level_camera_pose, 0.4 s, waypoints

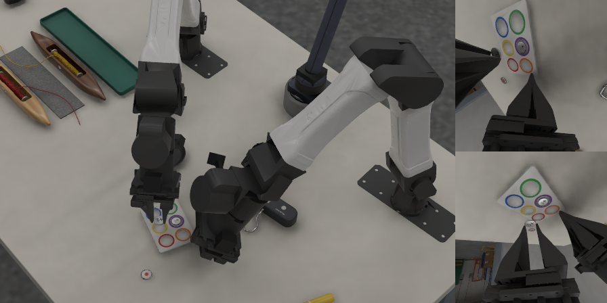R -98 1100 782, -4 86 -50, 100 0 -8, 19. L -35 1128 759, -50 86 -11, 86 50 0, 0. Camera 1145, 2 76 65, 100 -2 0
R475775445496586450600500492019 L491782440450586489586550500000

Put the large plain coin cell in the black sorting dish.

R476772477487588455596499472017
